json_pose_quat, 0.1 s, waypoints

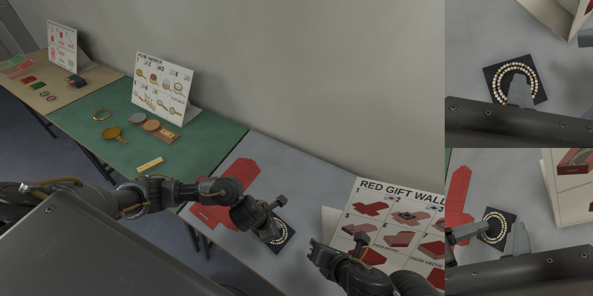R 406 -132 95, 56 32 -77, 19 -95 -25, 0. L 420 -18 57, 37 -45 -81, -78 -63 0, 0. Base. Camera 120 36 726, 59 30 -75, 46 -89 0
{"right": {"position": [0.406, -0.132, 0.095], "rotation": [0.151, -0.939, -0.052, -0.305], "gripper": 0.000}, "left": {"position": [0.420, -0.018, 0.057], "rotation": [0.131, 0.859, -0.409, 0.280], "gripper": 0.000}, "base": [0.000, 0.000, 0.000]}

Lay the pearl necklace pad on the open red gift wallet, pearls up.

{"right": {"position": [0.406, -0.131, 0.095], "rotation": [0.151, -0.939, -0.052, -0.306]}, "left": {"position": [0.421, -0.016, 0.056]}, "base": [0.001, 0.000, 0.001]}
